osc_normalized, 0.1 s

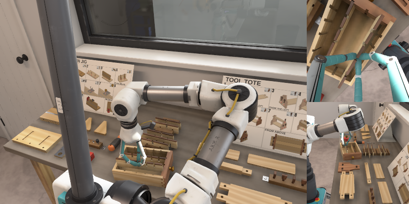R 355 63 85, 3 0 -100, -98 -19 -3, 1, tips 0 -9 199, 5 4 199, -4 4 199. Base. Camera -216 -365 831, 73 41 -55, 44 -89 -9

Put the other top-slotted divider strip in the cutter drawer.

[0.001, 0.000, -0.009, 0.000, 0.000, 0.000, 0.98, 0.000, 0.000, 0.000, 0.000, 0.000, 0.000, 0.000, 0.000, 0.000, 0.000, 0.000, 0.000]
